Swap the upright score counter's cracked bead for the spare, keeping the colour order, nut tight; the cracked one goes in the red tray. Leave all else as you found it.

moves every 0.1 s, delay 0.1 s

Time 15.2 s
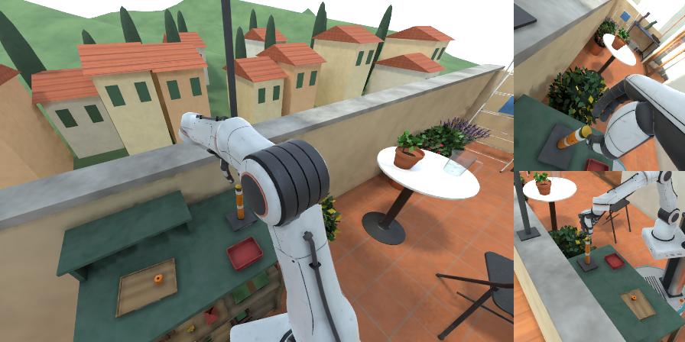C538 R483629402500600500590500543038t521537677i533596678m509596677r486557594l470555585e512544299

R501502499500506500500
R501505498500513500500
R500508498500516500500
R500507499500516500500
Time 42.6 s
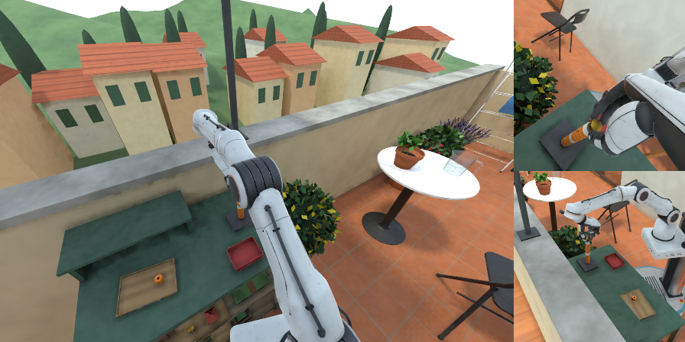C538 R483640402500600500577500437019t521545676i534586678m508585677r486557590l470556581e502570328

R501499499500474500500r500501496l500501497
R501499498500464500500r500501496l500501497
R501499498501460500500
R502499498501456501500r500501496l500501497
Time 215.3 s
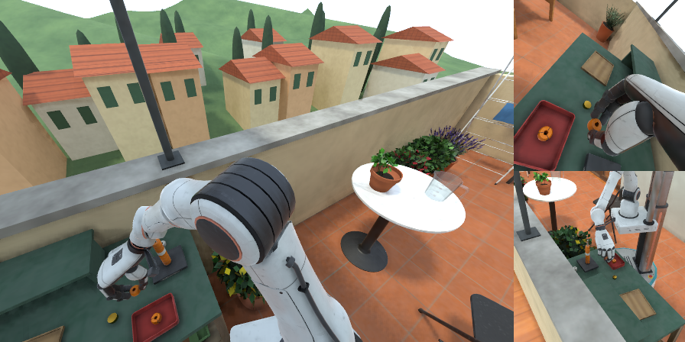C538 R402669312499600500408499460020t522546676i534588678m509587678r486558583l470558575e500544287

R503444510
R505447518r500502498l500501499
R508453527
R511462536
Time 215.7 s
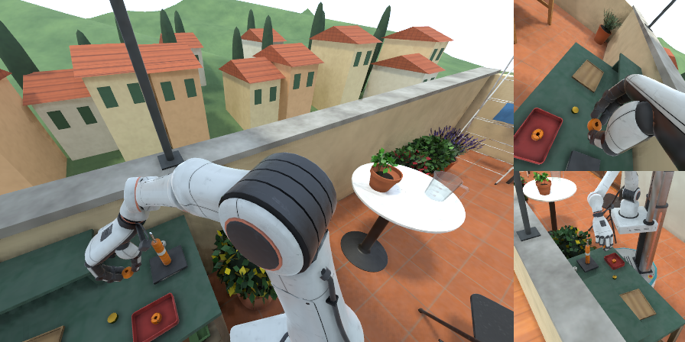C538 R404647318499600500408499460020t521546676i534588678m509587678r486559580l469559573e509539283

R514469543
R515479547
R515488546
R512495537
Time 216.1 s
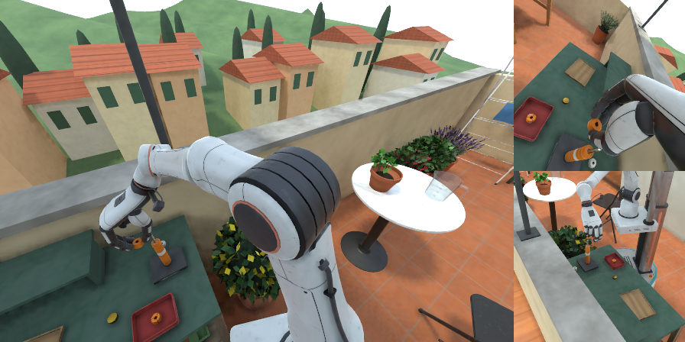C538 R409635336499600500408499460020t521546676i534588678m509587678r486560580l469560572e511540287

R508498524
R504499511
hold
hold
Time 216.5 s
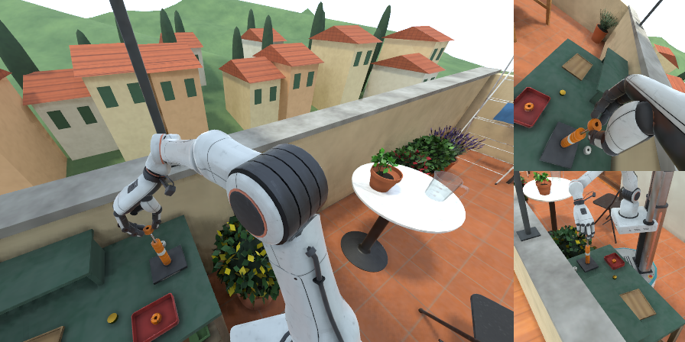C538 R412634345500600499408500460020t521546676i534588678m509587678r486560580l469560572e509542292

hold
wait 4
R502500499
R502502499
R501505500
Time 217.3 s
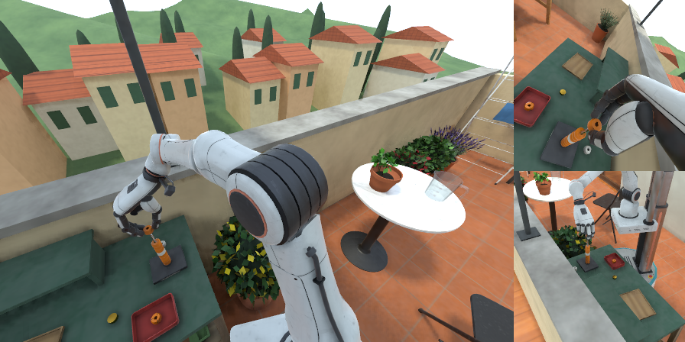C538 R412635344500600500408500460020t521546676i534588678m509587678r486560580l469560572e510542292

R501507500
R501508500
R501507499
R502504499
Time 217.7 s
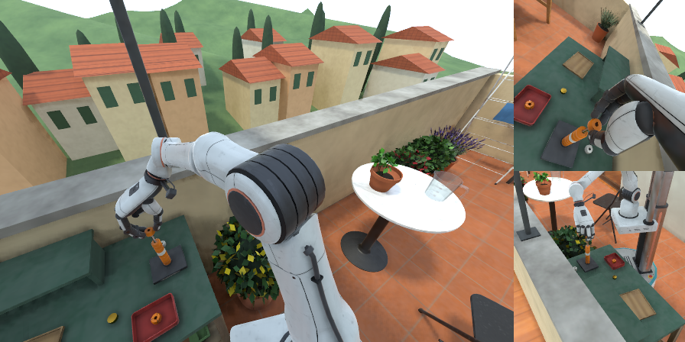C538 R412638345500600500408500460020t521546676i534588678m509587678r486560580l469560572e509542293

hold
hold
R501500499
R501502499
R501512499
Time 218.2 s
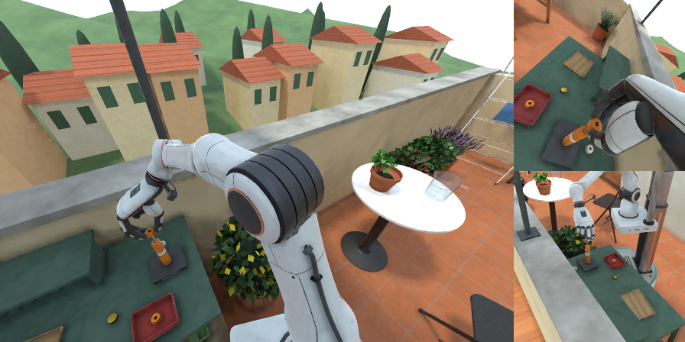C538 R412639345500600500408500460020t521546676i534588678m509587678r486560580l469560572e509542293

R501523499
R501527499
R502524499t500508498i500496499m499496498r500501500
R501512499t500498501i501503501m500503501
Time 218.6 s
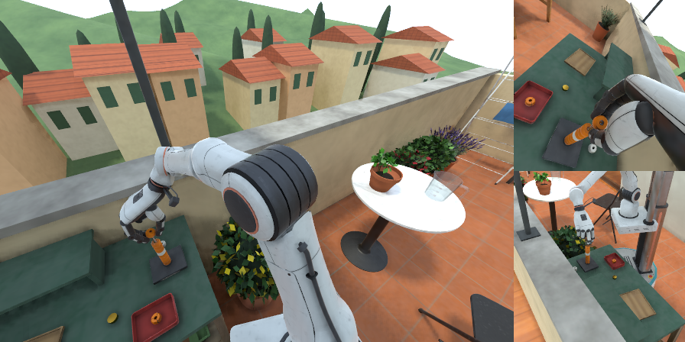C538 R412647345501600500408500460011t521551675i533584676m509582676r486560580l469560572e507544294

R501503500t500491502i501505501m500505502r500499500
Rt500491502i500505501m501505502r500499500
Rt500494501i500504501m500504501
Rt500496500i500504500m500504500
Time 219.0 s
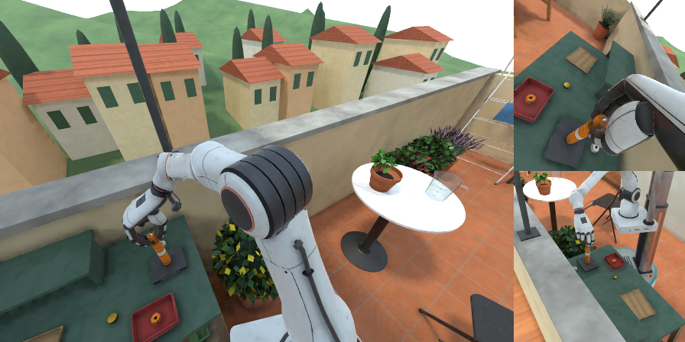C538 R412650345500600500408500460019t521546676i534588677m509586678r486560580l469560572e506544295

R501498499t500494500i500506500m500508500r500500502l500499502
R501488499t500493500m500508500r500497504l500500504
R501477499i500504500r500498508l500499505
R501466500m500502500l501497508
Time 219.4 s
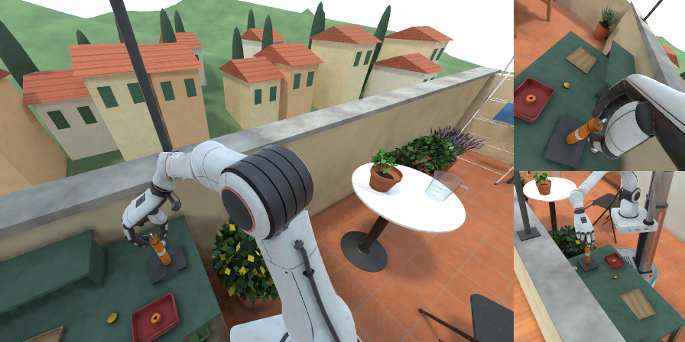C538 R412648344500600500408500460033t521539676i534594678m509594678r486559582l469559574e507544295

R500462501r500500504
R497470505r500500503l501499503
R492482512r500500503l501500502
R484495525l501500502
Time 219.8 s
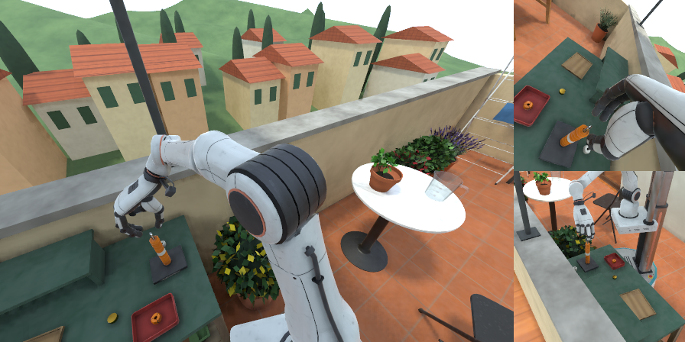C538 R411634346500600500408500460038t521537676i534596678m509596678r486557589l469556582e509542293

R477502534r500500503
R475510537r499500503l500499501
R477517532
R484530524
